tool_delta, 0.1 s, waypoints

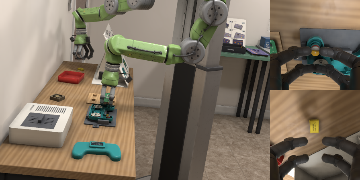R -239 517 2110, 18 98 -11, 55 0 83, 24, tips 18 -20 131, 18 20 130, -18 20 130, -18 -20 131. L -64 542 1490, -7 100 0, 2 0 -100, 12, tips 18 14 130, 18 -14 130, -18 -6 130, -18 6 130. Base. Camera 1380, 3 30 95, 99 -11 0

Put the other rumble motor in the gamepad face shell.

R500500499500500501499i500500500m500500500r500500500 L500500501500497500488t500497499i500505498m500504497r500496497 B500500500
